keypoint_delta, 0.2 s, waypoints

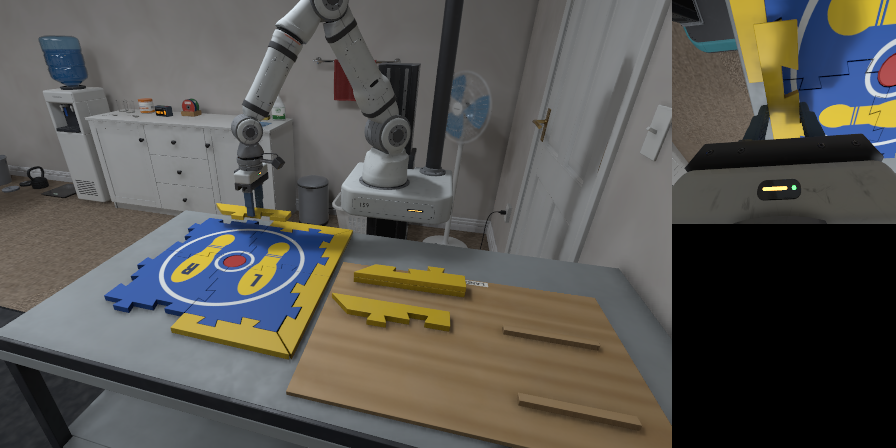R -229 429 953, 0 100 0, -27 0 -96, 43. Base. Camera 502, 0 45 89, 100 0 0

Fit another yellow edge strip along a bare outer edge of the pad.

R461501538499500492504500512 B500500500
